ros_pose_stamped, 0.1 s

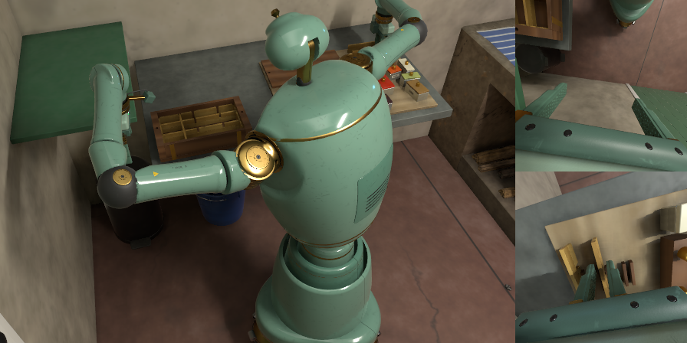R 283 -762 46, 0 -1 -100, -79 61 0, 19. L 454 348 228, 0 0 -100, -76 65 0, 110. Base. Camera -445 867 1124, 45 -53 -72, -77 -63 -2
right_pose: {position: {x: 0.2829, y: -0.7619, z: 0.0461}, orientation: {x: 0.443, y: -0.896, z: 0.002, w: 0.002}}
right_gripper: {position: 0.0190}
left_pose: {position: {x: 0.4544, y: 0.3481, z: 0.2284}, orientation: {x: 0.421, y: -0.907, z: -0.002, w: 0.001}}
left_gripper: {position: 0.1100}
base: {forward: 0.0000, left: 0.0000, turn_left: 0.000}

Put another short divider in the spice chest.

right_pose: {position: {x: 0.2831, y: -0.7620, z: 0.0465}, orientation: {x: 0.443, y: -0.896, z: 0.002, w: -0.001}}
left_pose: {position: {x: 0.4545, y: 0.3482, z: 0.2283}, orientation: {x: 0.421, y: -0.907, z: -0.002, w: 0.000}}
